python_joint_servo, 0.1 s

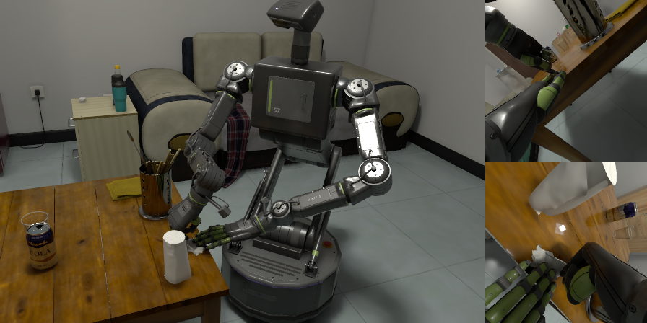R joints 47 8 -43 69 7 -107 56, 540 -158 582, -37 -14 -92, 80 -56 -24, 0, tips 21 44 80, 17 47 124, 6 44 74, -10 40 66, -22 39 60. L joints 57 24 -100 84 -5 -13 71, 484 -59 520, 23 -33 -92, -52 75 -40, 29, tips 55 -104 74, 27 -143 97, 4 -154 102, -18 -145 97, -40 -123 85. Torso joints 195. Camera 1427 360 1323, -84 -33 -43, -39 92 5
right.servo_j([0.822, 0.140, -0.753, 1.206, 0.115, -1.863, 0.975])
right.gripper.move(0.000)
right.move_thumb(0.021, 0.044, 0.080)
right.move_index(0.017, 0.047, 0.124)
right.move_middle(0.006, 0.044, 0.074)
right.move_ring(-0.010, 0.040, 0.066)
right.move_little(-0.022, 0.039, 0.060)
left.servo_j([0.992, 0.423, -1.740, 1.462, -0.083, -0.227, 1.234])
left.gripper.move(0.029)
left.move_thumb(0.055, -0.104, 0.074)
left.move_index(0.027, -0.143, 0.097)
left.move_middle(0.004, -0.154, 0.102)
left.move_ring(-0.018, -0.145, 0.097)
left.move_little(-0.040, -0.123, 0.085)
torso.move(0.195)

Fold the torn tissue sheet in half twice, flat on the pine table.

right.servo_j([0.818, 0.139, -0.754, 1.203, 0.116, -1.858, 0.976])
right.move_index(0.016, 0.052, 0.126)
right.move_middle(0.006, 0.043, 0.075)
right.move_ring(-0.010, 0.040, 0.067)
right.move_little(-0.023, 0.038, 0.060)
left.servo_j([1.008, 0.421, -1.749, 1.441, -0.062, -0.210, 1.239])
left.gripper.move(0.030)
left.move_middle(0.004, -0.154, 0.101)
left.move_ring(-0.018, -0.144, 0.098)
